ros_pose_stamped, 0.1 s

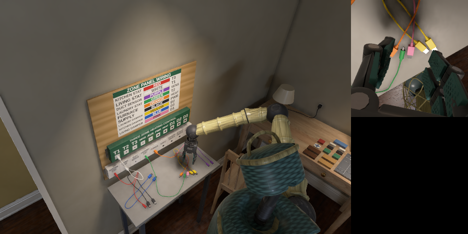R 710 -44 126, -6 5 -100, -55 -84 -1, 54. Camera -235 454 1332, 72 -29 -63, -34 -94 5
pose: {position: {x: 0.7099, y: -0.0440, z: 0.1256}, orientation: {x: -0.958, y: 0.286, z: 0.037, w: 0.015}}
gripper: {position: 0.0541}

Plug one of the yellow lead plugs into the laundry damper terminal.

pose: {position: {x: 0.7090, y: -0.0656, z: 0.1143}, orientation: {x: -0.993, y: 0.115, z: 0.039, w: 0.009}}
